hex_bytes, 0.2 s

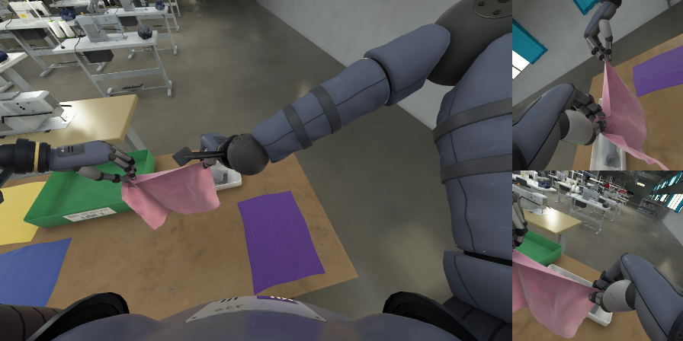R -143 363 309, -43 90 8, -33 -24 91, 0, tips 14 41 125, 19 50 126, 4 48 125, -12 47 122, -28 49 109. L -337 362 259, 18 98 13, -80 22 -56, 0, tips 17 -43 122, 21 -57 125, 4 -54 124, -13 -51 122, -28 -53 109. Base. Head 0 52. Camera 685, 0 79 61, 100 0 0

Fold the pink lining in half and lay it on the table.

880801838800800800FFF8008008008008008008008008008008008008008008007D588C7EE7F1807805FFF800800800800800800800800800800800800800800800800800800800800
